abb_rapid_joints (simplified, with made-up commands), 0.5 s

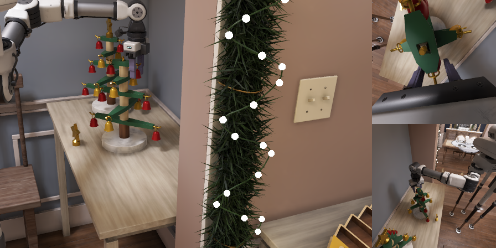R joints -48 110 92 88 69 89 -149, 791 22 299, 0 0 -100, 94 33 0, 48. Torso joints 672. Base. Camera -274 -1118 800, 70 59 -41, 66 -75 4
MoveAbsJ [-47.8,110.5,91.9,88.0,69.3,89.0,-149.1], v10, fine, tool0;
g_MoveTo 47.8;
Set_torso [671.8];
Set_base [0.0,0.0,0.0];

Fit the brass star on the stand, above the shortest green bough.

MoveAbsJ [-47.7,112.7,90.0,86.2,67.2,91.5,-148.3], v60, fine, tool0;
Set_base [0.2,0.0,0.0];
